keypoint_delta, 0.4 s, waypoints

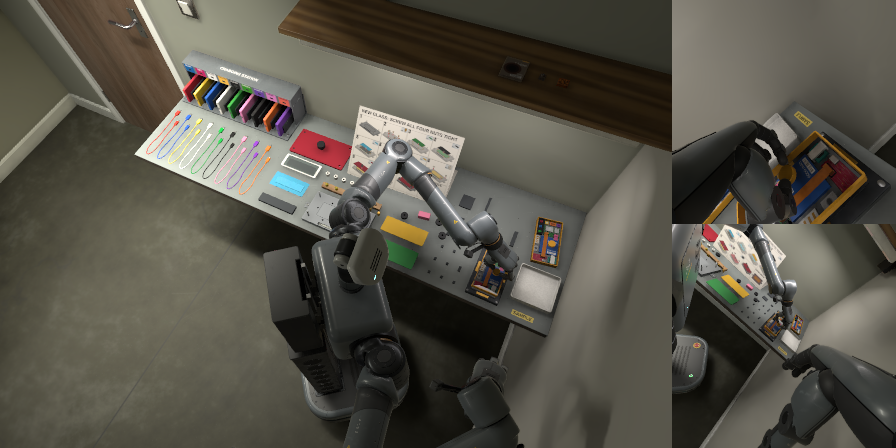R 236 1124 159, 1 97 -24, 50 21 84, 96, tips 17 -13 122, 29 106 123, 6 107 125, -18 107 121. L 421 1443 575, -1 100 0, -82 -1 57, 9, tips 17 -28 108, 25 -61 109, 6 -45 63, -14 -43 56. Base. Camera 2304, -7 88 47, 100 8 0

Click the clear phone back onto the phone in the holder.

R500500500t500500500i500500500r500500500 L500507500507499494493499505t501495498i500507497m500500500r500500500 B500500500
